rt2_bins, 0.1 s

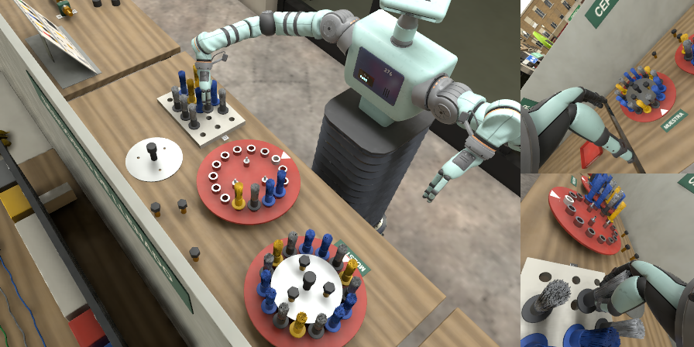R 454 -455 126, 0 -1 -100, 64 76 0, 17, tips 13 26 104, 20 56 105, 4 56 104. L 360 419 460, 0 0 -100, -100 0 0, 81, tips 13 10 103, 18 -89 104, 3 -90 105. Base. Camera 1099 582 1291, -40 -44 -80, -78 63 4

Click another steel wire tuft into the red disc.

0 128 136 137 129 127 135 247 128 128 128 128 128 128 128 128 128 128 128 128 128 128 128 0 128 128 128 128 128 128 128 128 128 128 128 128
